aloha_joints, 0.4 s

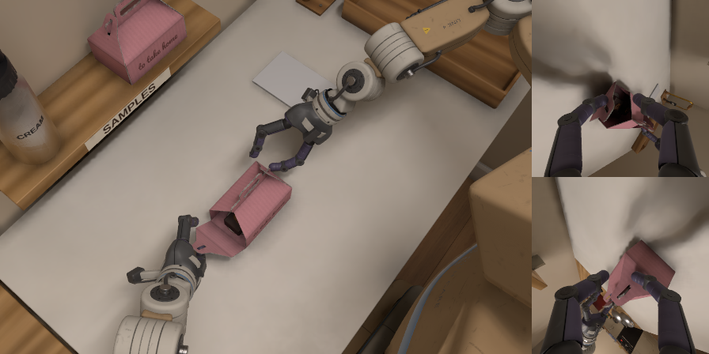R joints 107 28 -110 102 -30 -2 -47, 492 -26 93, 34 63 -70, -71 -31 -63, 32, tips 0 -25 146, 0 24 147. L joints 103 54 -108 112 -31 0 -73, 485 171 80, 41 -60 -68, 59 -40 71, 36, tips 0 26 146, 0 -26 147. Torso joints 374. Base. Camera 185 349 1003, 28 -34 -90, -75 -66 2
[1.804, 0.951, -1.885, 1.957, -0.548, -0.002, -1.280, 0.28, 0.000, 0.026, 0.146, 0.000, -0.026, 0.147, 1.861, 0.490, -1.914, 1.785, -0.517, -0.042, -0.827, 0.25, 0.000, -0.025, 0.146, 0.000, 0.024, 0.147, 0.374, 0.000, 0.000, 0.000]

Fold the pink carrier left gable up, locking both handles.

[1.806, 0.801, -1.823, 1.889, -0.614, 0.022, -1.017, 0.29, 0.000, 0.026, 0.146, 0.000, -0.027, 0.147, 1.861, 0.491, -1.914, 1.787, -0.517, -0.043, -0.826, 0.26, 0.000, -0.025, 0.146, 0.000, 0.025, 0.147, 0.374, 0.000, 0.000, 0.000]
